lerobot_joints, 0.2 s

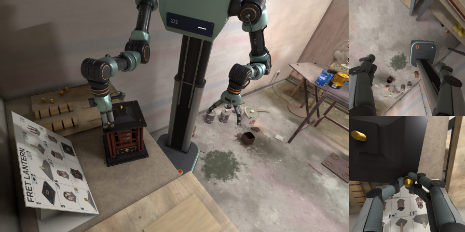R joints 38 -11 69 -6 -106 -48, 603 -138 1093, 2 5 -100, 60 80 6, 1, tips 0 -11 144, 12 10 146, -12 3 144. L joints -25 26 137 25 -108 109, 271 287 1055, 0 0 -100, 0 -100 0, 126, tips 0 75 145, 12 -74 147, -12 -74 147. Torso joints 944. Base. Camera 1045 262 1669, -71 -21 -67, -37 92 11
{"right_j1.pos": 37.6, "right_j2.pos": -10.9, "right_j3.pos": 69.2, "right_j4.pos": -6.0, "right_j5.pos": -105.5, "right_j6.pos": -48.1, "right_grip.pos": 1, "right_thumb_x.pos": 0.0, "right_thumb_y.pos": -11.5, "right_thumb_z.pos": 143.8, "right_index_x.pos": 11.5, "right_index_y.pos": 9.9, "right_index_z.pos": 145.6, "right_middle_x.pos": -11.5, "right_middle_y.pos": 3.0, "right_middle_z.pos": 144.3, "left_j1.pos": -25.3, "left_j2.pos": 25.9, "left_j3.pos": 136.9, "left_j4.pos": 24.5, "left_j5.pos": -107.7, "left_j6.pos": 109.5, "left_grip.pos": 100, "left_thumb_x.pos": 0.0, "left_thumb_y.pos": 75.1, "left_thumb_z.pos": 145.4, "left_index_x.pos": 11.5, "left_index_y.pos": -74.1, "left_index_z.pos": 146.5, "left_middle_x.pos": -11.5, "left_middle_y.pos": -74.1, "left_middle_z.pos": 146.5, "t1.pos": 944.5, "forward.pos": 0.0, "left.pos": 0.0, "turn_left.pos": 0.0}

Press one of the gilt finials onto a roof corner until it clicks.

{"right_j1.pos": 37.4, "right_j2.pos": -11.1, "right_j3.pos": 70.1, "right_j4.pos": -6.3, "right_j5.pos": -106.1, "right_j6.pos": -48.2, "right_grip.pos": 0, "right_thumb_x.pos": 0.0, "right_thumb_y.pos": 7.5, "right_thumb_z.pos": 134.2, "right_index_x.pos": 11.5, "right_index_y.pos": -6.7, "right_index_z.pos": 139.0, "right_middle_x.pos": -11.5, "right_middle_y.pos": -8.5, "right_middle_z.pos": 138.5, "left_j1.pos": -25.5, "left_j2.pos": 26.1, "left_j3.pos": 137.2, "left_j4.pos": 24.6, "left_j5.pos": -107.5, "left_j6.pos": 109.6, "left_grip.pos": 100, "left_thumb_x.pos": 0.0, "left_thumb_y.pos": 75.2, "left_thumb_z.pos": 145.4, "left_index_x.pos": 11.5, "left_index_y.pos": -74.1, "left_index_z.pos": 146.5, "left_middle_x.pos": -11.5, "left_middle_y.pos": -74.1, "left_middle_z.pos": 146.5, "t1.pos": 944.6, "forward.pos": 0.0, "left.pos": -0.1, "turn_left.pos": 0.0}
